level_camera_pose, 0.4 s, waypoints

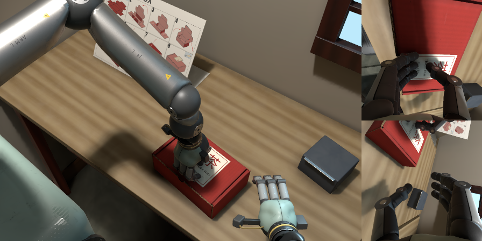R 194 812 428, -3 50 87, -1 -87 50, 40, tips 0 -30 145, 23 28 146, 0 28 147, -23 28 146. L 32 892 554, 11 99 11, 70 -16 69, 16, tips 0 18 145, 23 -15 146, 0 -16 146, -23 -16 146. Base. Camera 990, -1 78 63, 100 1 0
R548703357497550587499413550040t500500500i500500500m500500500r500500500 L508723388511599511570484569016t500500500i500500500m500500500r500500500 B500500500

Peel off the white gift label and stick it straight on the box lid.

R549703357498549587499413549041 L516721394511599511570485570017i500499501m500499501r500499501
